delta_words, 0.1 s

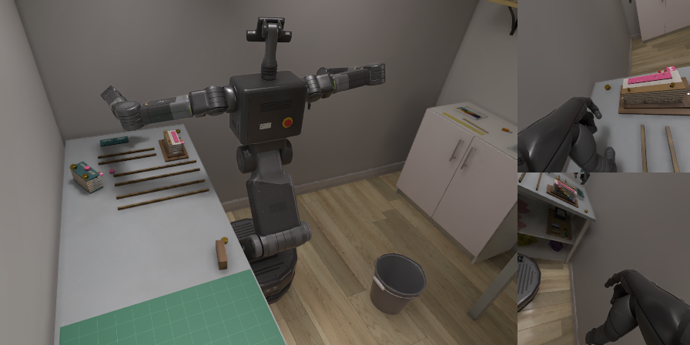R 290 844 1756, 0 100 0, -96 0 29, 59, tips 15 -4 124, 15 97 125, 6 43 74, -10 40 66, -22 39 59. L -542 884 1489, 8 99 -10, -56 -3 -83, 37, tips 15 -11 112, 15 -82 113, 6 -43 74, -10 -41 66, -22 -39 59. Base. Camera 1811, 4 61 80, 100 -6 0

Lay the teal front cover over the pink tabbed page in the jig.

R right 0t500500500i500500500m500500500r500500500l500500500 L left 55 away 1 tipaway 2 ccw 16 tipleft 2 close 1t500500500i500500500m500500500r500500500l500500500 B500500500
